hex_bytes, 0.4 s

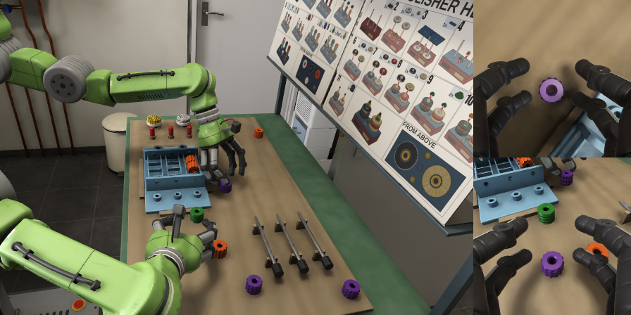R -48 495 484, 13 40 90, 99 0 -15, 44, tips 18 -30 147, 18 30 147, -18 29 146, -18 -30 146. L 28 520 712, 39 86 -32, -62 0 -78, 42, tips 18 29 147, 18 -29 147, -18 -29 146, -18 29 147. Base. Camera 582, 5 54 84, 100 -9 0

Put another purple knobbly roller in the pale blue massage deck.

800800800800800800A678008008008008008008008008008008008007C17FB8C9800800800D5180075A8008008A38018008A3801800764800800800800
